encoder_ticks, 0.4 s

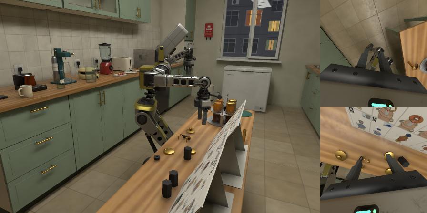R joints 74 99 -74 92 93 -90 -19, 306 -574 153, 0 0 -100, 20 -98 0, 71. L joints 87 95 -57 125 -71 114 69, 268 390 273, 0 0 -100, 57 -82 0, 30. Torso joints 332. Base. Camera 166 -1697 557, -8 96 -29, 100 8 1
2893,3179,1206,3093,3103,1019,1832,71,3040,3125,1401,3467,1238,3350,2834,30,332,0,0,2048

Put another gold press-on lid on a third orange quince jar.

2847,3228,1120,2963,3143,1138,1615,71,3040,3125,1400,3467,1238,3350,2834,30,332,0,0,2048
